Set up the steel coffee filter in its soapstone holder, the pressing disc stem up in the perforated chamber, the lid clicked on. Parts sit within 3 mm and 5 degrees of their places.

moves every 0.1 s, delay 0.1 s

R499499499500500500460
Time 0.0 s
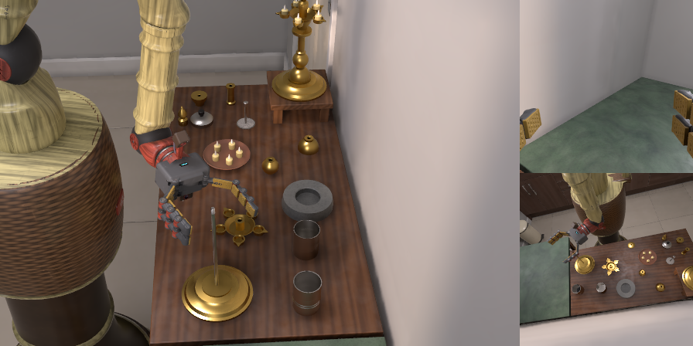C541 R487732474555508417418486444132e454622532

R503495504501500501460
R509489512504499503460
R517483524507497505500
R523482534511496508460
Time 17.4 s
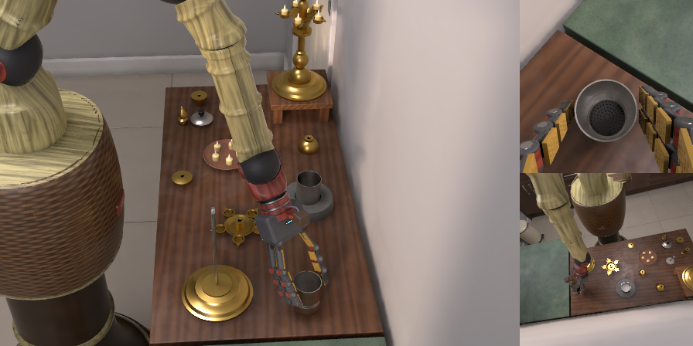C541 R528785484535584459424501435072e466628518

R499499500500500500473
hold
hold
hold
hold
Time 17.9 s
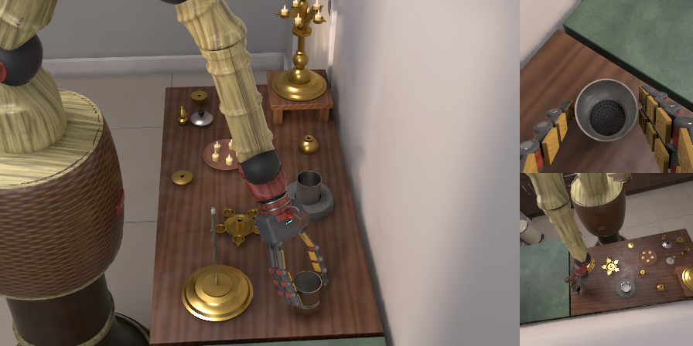C541 R528785484535584459424501435071e466628518

hold
hold
hold
hold
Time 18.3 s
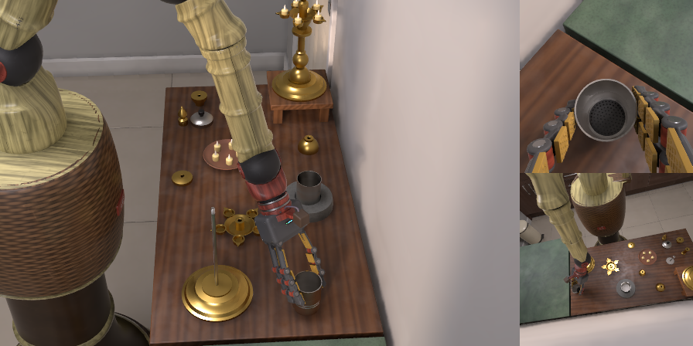C541 R528785484535584459424501435057e466628518

hold
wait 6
R498487502
R498474507500499500500
R500464519500496500500
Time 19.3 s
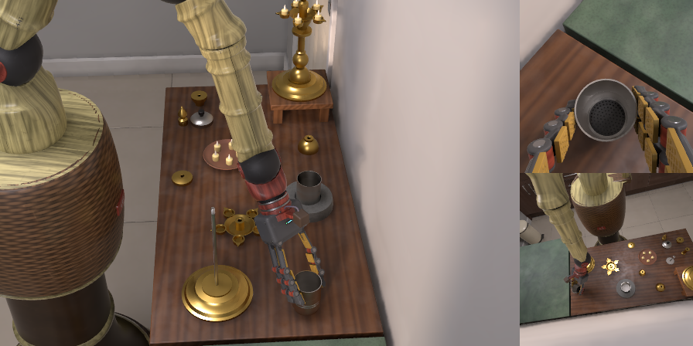C541 R527784484535584459424501435056e466627519

R500464531500493500500
R501468543500491500500
R502473550500489500500
R502478555500488500500
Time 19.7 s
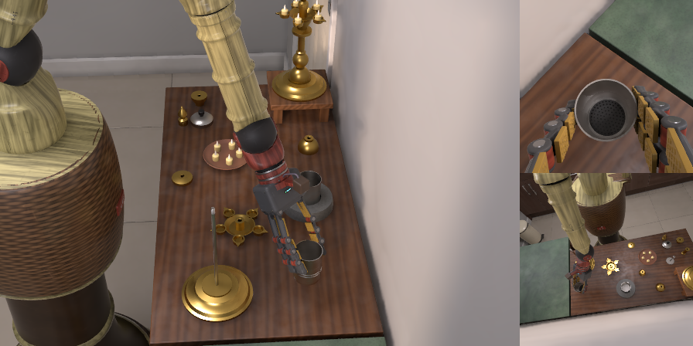C541 R528770496539584463430501429056e460615526

R502481556500488500500
R502484556501487500500
R502486556501487500500
R502486556501487500500
